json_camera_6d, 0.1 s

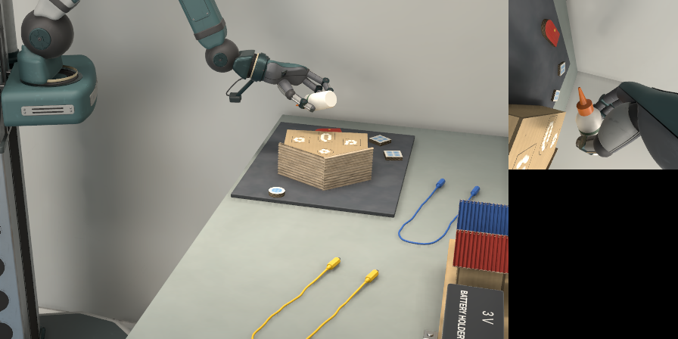R 141 -148 1880, 64 69 -35, 74 -41 54, 30, tips 15 23 125, 21 67 125, 4 70 125. Base. Camera 762, 1 -92 -40
{"arm": {"position": [0.141, -0.148, 1.880], "rotation": [-0.227, 0.598, 0.768, 0.736, -0.411, 0.537], "gripper": 0.030, "thumb": [0.015, 0.023, 0.125], "index": [0.021, 0.067, 0.125], "middle": [0.004, 0.070, 0.125]}, "base": [0.000, 0.000, 0.000]}

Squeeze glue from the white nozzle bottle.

{"arm": {"position": [0.134, -0.153, 1.906], "rotation": [-0.178, 0.296, 0.938, 0.789, -0.526, 0.316], "gripper": 0.016, "thumb": [0.015, 0.034, 0.122], "index": [0.020, 0.061, 0.124], "middle": [0.005, 0.064, 0.123]}, "base": [0.000, 0.000, 0.000]}
